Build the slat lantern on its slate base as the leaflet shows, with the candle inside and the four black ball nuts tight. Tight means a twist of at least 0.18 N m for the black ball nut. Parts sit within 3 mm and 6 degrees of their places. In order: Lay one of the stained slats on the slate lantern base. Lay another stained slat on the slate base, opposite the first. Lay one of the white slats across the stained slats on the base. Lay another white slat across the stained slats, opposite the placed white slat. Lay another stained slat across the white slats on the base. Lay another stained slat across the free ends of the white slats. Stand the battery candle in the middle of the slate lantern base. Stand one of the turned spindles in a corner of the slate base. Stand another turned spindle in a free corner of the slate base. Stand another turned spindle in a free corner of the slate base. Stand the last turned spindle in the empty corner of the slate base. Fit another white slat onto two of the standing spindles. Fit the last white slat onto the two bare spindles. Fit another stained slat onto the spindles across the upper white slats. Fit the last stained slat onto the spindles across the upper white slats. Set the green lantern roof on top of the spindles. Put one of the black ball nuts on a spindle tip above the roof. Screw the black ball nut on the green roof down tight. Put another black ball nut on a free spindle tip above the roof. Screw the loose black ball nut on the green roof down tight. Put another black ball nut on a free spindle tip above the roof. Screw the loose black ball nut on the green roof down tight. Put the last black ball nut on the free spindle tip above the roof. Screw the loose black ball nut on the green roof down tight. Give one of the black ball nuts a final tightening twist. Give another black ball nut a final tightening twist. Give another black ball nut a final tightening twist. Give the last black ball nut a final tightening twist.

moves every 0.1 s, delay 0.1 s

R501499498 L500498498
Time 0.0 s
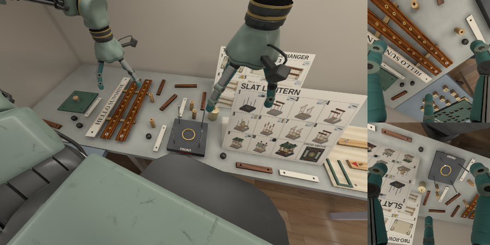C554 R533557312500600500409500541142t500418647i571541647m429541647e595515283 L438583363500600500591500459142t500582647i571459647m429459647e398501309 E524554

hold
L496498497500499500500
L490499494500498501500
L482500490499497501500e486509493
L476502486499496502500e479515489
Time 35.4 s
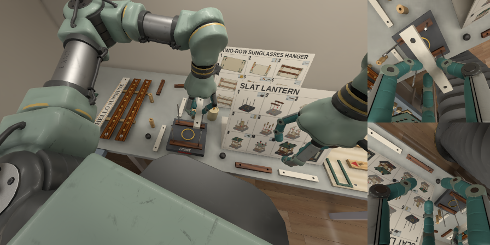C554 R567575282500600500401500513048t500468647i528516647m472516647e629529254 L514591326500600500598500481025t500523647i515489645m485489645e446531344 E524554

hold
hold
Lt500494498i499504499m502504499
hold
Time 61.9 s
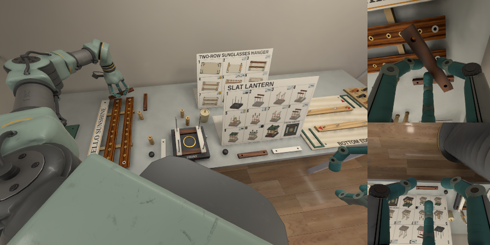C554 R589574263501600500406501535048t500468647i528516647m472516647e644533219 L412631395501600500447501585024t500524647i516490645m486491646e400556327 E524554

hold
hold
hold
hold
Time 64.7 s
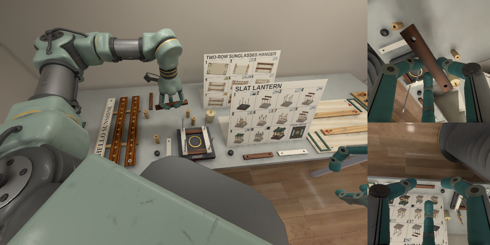C554 R590576263500600500406500535048t500468647i528516647m472516647e642534219 L494604345500600501480499598024t500524647i516490645m486491646e424545341 E524554

L560490461499508500500
L547498470500507500500
L532505479500505500500
L516506489
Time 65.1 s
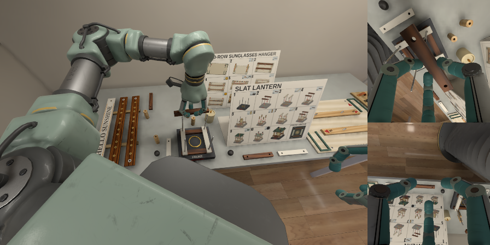C554 R589576263500600500406500535048t500468647i528516647m472516647e641534219 L512603334500600500489499599024t500524647i516490645m486491646e442545345 E524554

hold
hold
L498499499500500499500
R499499499
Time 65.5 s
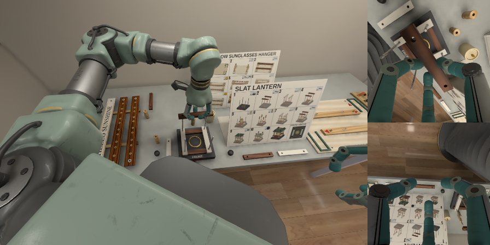C554 R589576263500600500406500535048t500468647i528516647m472516647e641534219 L514604332500600500490500599024t500524647i516490645m486491646e445546346 E524554

L499499499
hold
hold
L498499499
L497499499
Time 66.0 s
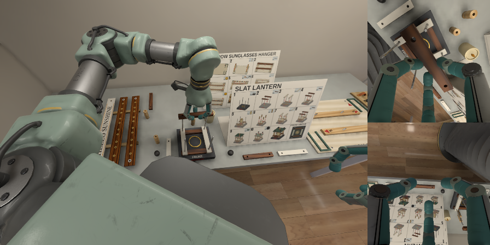C554 R590576263500600500406500535048t500468647i528516647m472516647e641534219 L514604332500600500490500599024t500524647i516490645m486491646e444546346 E524554

hold
hold
hold
L499503507501501501500
L500507513502502501500
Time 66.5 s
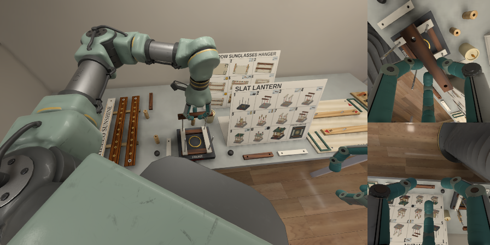C554 R590576263500600500406500535048t500468647i528516647m472516647e641534219 L513604332500600500490500599024t500524647i516490645m486491646e444546346 E524554

L500509513
L500509508501502500500
L499507503501501500500
L499505501
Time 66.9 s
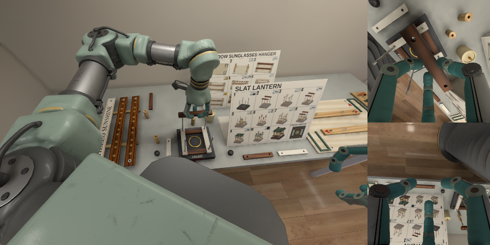C554 R590576263500600500406500535048t500468647i528516647m472516647e641534219 L513607336499600502492498600024t500524647i516490645m486491646e444547346 E524554

L499504499
L499506499
L499514499
L499524499
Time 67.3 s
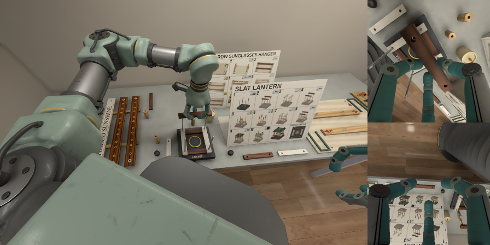C554 R590576263500600500406500535048t500468647i528516647m472516647e641534219 L513610337499600502492498600024t500524647i516490645m486491646e444549346 E524554

L499536499
L499545499
L499550499
L499549499
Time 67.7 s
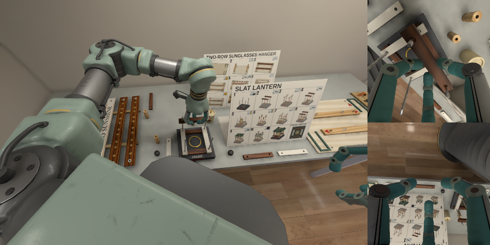C554 R590576263500600500406500535048t500468647i528516647m472516647e641534219 L514623337499600502492498600024t500524647i516490645m486491646e445558345 E524554

L499541499
L499530499
L499516500
hold
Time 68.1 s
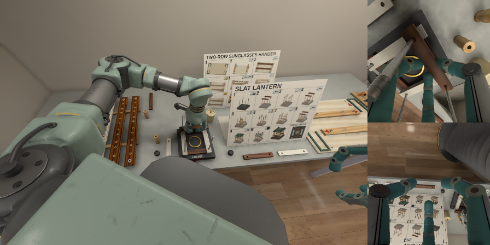C554 R590576263500600500406500535048t500468647i528516647m472516647e641534219 L514637337499600502492498600024t500524647i516490645m486491646e445566344 E524554

hold
L499499499
hold
Lt500494498i502503500m500504499
Lt500498499i501501500m500501500
L499495499t500501500i501500500m499500500
L499483499499500499500t500502500i502499500m498499500
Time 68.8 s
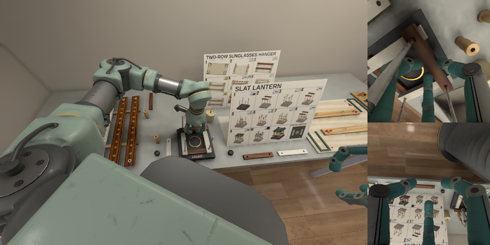C554 R590576263500600500406500535048t500468647i528516647m472516647e641534219 L514638337499600502492498600025t500525647i517490645m486490646e445566344 E524554

L499469500498500499500t500503500i503498500m496498500
L499456500498500499500t500504500i504498500m495498500
L499448499t500511500i511494501m486493501
L499445499499500500500t500514500i515492501m482491501
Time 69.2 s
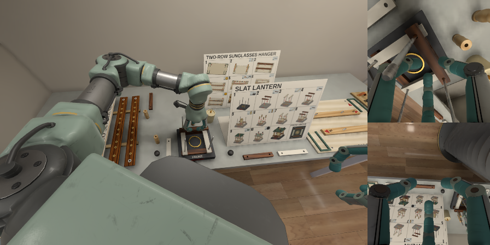C554 R590576263500600500406500535048t500468647i528516647m472516647e641534219 L514627337500600500492500600033t500529647i520488645m483488646e444559345 E524554

L497445501499499500500t500510500
L487450511499492500500t500505499
L475457523500484500500t500501499i504498500
L461473538500475500500
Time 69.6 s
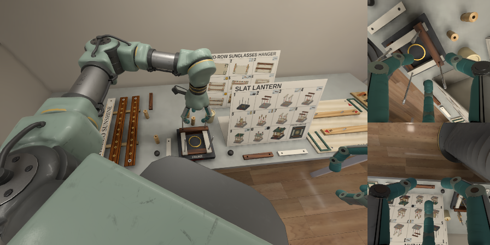C554 R590576263500600500406500535048t500468647i528516647m472516647e641534219 L511609339500600500487500599063t500541647i533481647m466480647e439548345 E524554

L451487548500469500500m499500500
L446500554500465500500
L444506555500464500500
L444510555500464501500
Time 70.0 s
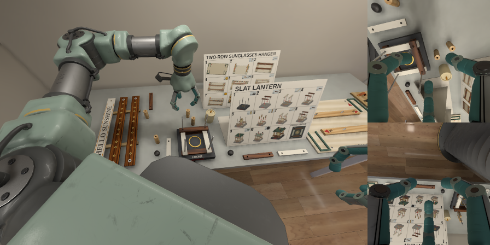C554 R590576263500600500406500535048t500468647i528516647m472516647e641534219 L498604353501600500457501590065t500541646i535480647m465480647e428547342 E524554

L445511555500465501500
L446512554500465501500
L446514554501465500500
L446519553501464500500
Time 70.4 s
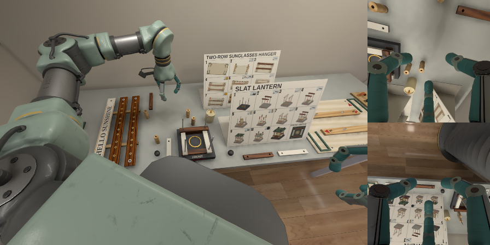C554 R590576263500600500406500535048t500468647i528516647m472516647e642534219 L479608373500600499423501564065t500541646i535480647m465480647e417550339 E524554

L447525551501464500500
L452534548501465501500
L457543543501466501500
L466552534501470501500
